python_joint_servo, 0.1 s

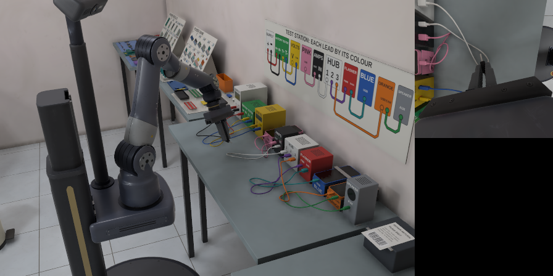R joints -31 26 95 -27 66 113, 441 125 881, 16 -39 -91, -93 -36 -1, 10. Torso joints 385. Base. Camera -89 -1303 1638, 27 85 -45, 95 -32 -4
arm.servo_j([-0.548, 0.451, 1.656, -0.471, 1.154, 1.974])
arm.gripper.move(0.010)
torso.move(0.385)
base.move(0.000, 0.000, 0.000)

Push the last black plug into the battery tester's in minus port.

arm.servo_j([-0.603, 0.486, 1.587, -0.480, 1.141, 1.865])
arm.gripper.move(0.000)
